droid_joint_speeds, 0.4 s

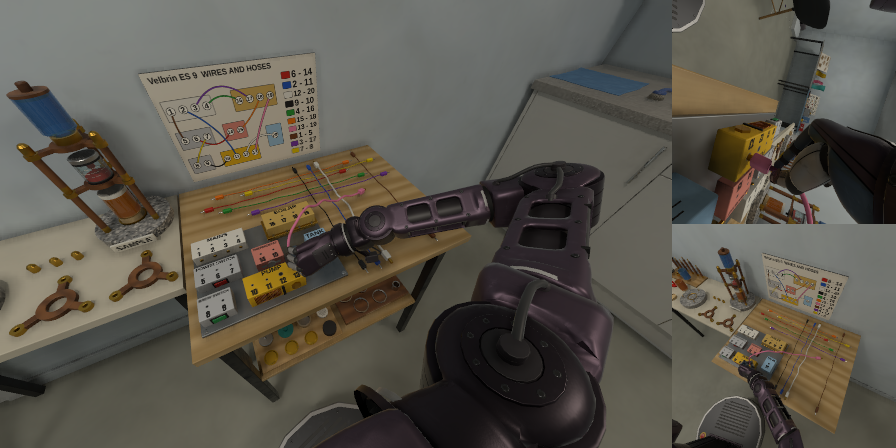R joints 77 85 -105 129 134 -11 -137, 412 -172 95, 81 25 -53, -29 96 0, 0, tips 12 29 105, 14 43 105, 6 37 54, -8 34 48, -18 33 44. Torso joints 590. Base. Head -39 47. Camera 112 -53 532, 54 -43 -73, -63 -78 0

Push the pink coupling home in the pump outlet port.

[-0.15, -0.02, 0.09, -0.04, 0.21, 0.01, -0.25, 1.00, 0.000, 0.000, 0.000, 0.000, 0.000, 0.000, 0.000, 0.002, -0.002, 0.001, 0.002, -0.002, 0.000, 0.002, -0.001, -0.001, 0.000, 0.000, 0.000, 0.00, 0.00]
